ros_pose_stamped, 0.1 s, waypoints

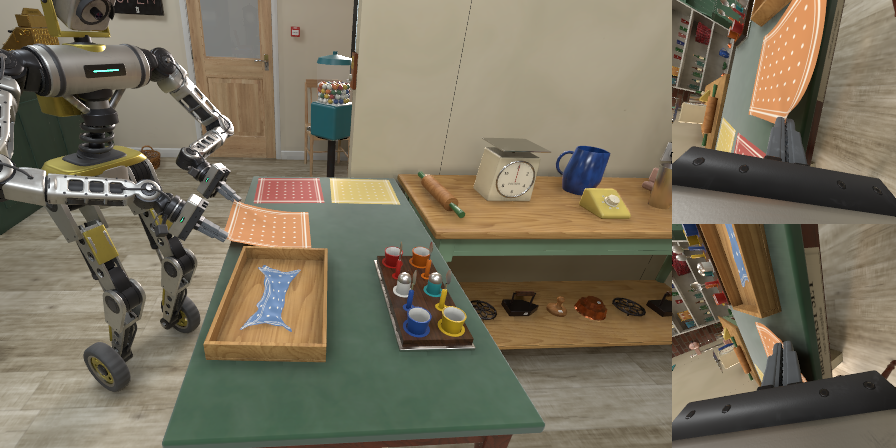R 546 -64 48, 70 43 -57, -49 -29 -82, 2. L 419 139 47, 85 8 -52, -48 -29 -83, 2. Base. Camera 1186 -693 543, -39 80 -46, 89 46 4
right_pose: {position: {x: 0.5460, y: -0.0642, z: 0.0484}, orientation: {x: -0.771, y: 0.436, z: -0.227, w: 0.406}}
right_gripper: {position: 0.0015}
left_pose: {position: {x: 0.4189, y: 0.1391, z: 0.0474}, orientation: {x: -0.712, y: 0.504, z: -0.372, w: 0.317}}
left_gripper: {position: 0.0015}
base: {forward: 0.0000, left: 0.0000, turn_left: 0.000}

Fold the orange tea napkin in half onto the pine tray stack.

right_pose: {position: {x: 0.5491, y: -0.0621, z: 0.0862}, orientation: {x: -0.775, y: 0.437, z: -0.221, w: 0.401}}
right_gripper: {position: 0.0027}
left_pose: {position: {x: 0.4231, y: 0.1409, z: 0.0855}, orientation: {x: -0.713, y: 0.508, z: -0.371, w: 0.309}}
left_gripper: {position: 0.0004}
base: {forward: 0.0012, left: 0.0000, turn_left: 0.000}
